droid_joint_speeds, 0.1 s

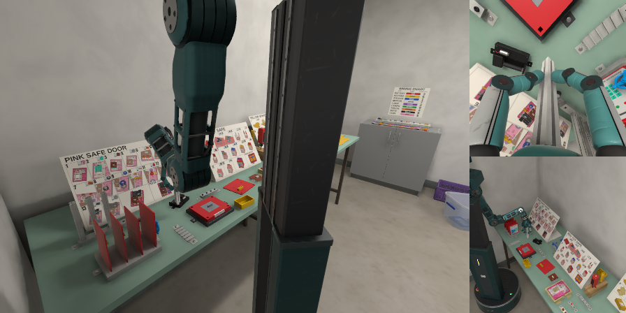R joints 59 9 98 -35 -87 -120, 223 -355 134, 1 1 -100, 55 83 1, 14, tips 0 -15 152, 13 7 151, -14 8 152. Torso joints 822. Base. Camera 59 439 559, -9 -93 -35, -100 9 1

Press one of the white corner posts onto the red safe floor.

[0.36, -0.10, -0.02, 0.12, 0.29, -0.23, 1.00, 0.000, 0.000, 0.000, 0.000, 0.000, 0.000, 0.000, 0.000, 0.000, 0.000, 0.000, 0.000, 0.00]
